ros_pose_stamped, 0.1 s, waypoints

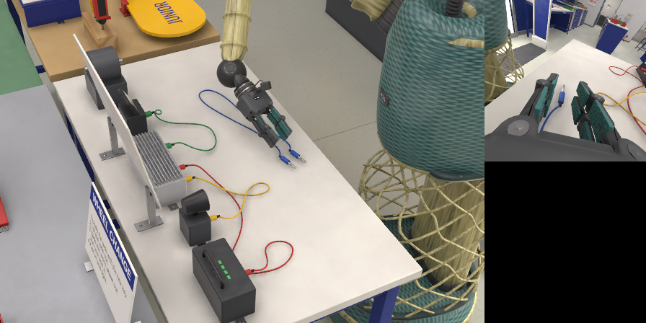R 508 3 73, -41 80 -44, 89 46 1, 36. Camera 966 1433 1313, -18 -72 -67, -97 23 2
pose: {position: {x: 0.5079, y: 0.0032, z: 0.0727}, orientation: {x: -0.438, y: -0.725, z: -0.279, w: 0.451}}
gripper: {position: 0.0364}

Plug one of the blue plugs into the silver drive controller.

pose: {position: {x: 0.5030, y: 0.0231, z: 0.0368}, orientation: {x: -0.439, y: -0.725, z: -0.280, w: 0.451}}
gripper: {position: 0.0304}
